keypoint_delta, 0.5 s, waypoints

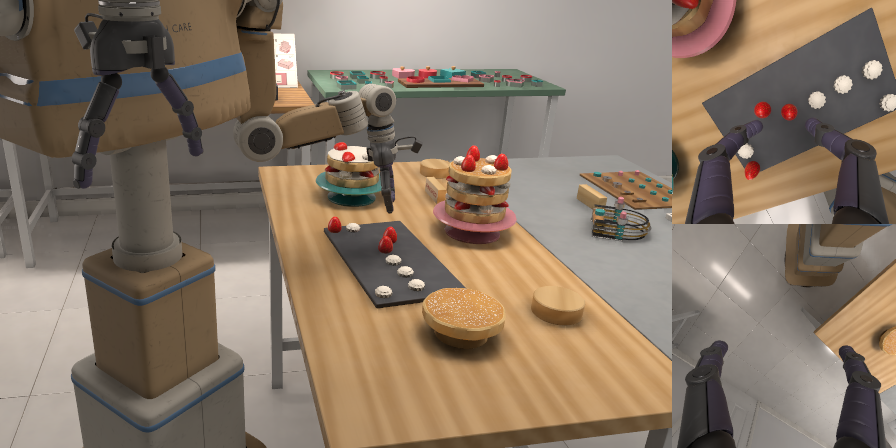R -205 222 677, 0 100 0, 61 0 79, 126, tips 0 -74 146, 0 74 147. L 141 537 1376, 19 98 -2, -14 1 -99, 49, tips 0 33 146, 0 -33 147. Base. Camera 1522, 1 40 92, 100 -3 0

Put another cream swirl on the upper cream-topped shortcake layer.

R500500500499500499499500499i500500500 L508563436483500487513501489t500501500i500499500 B500500500
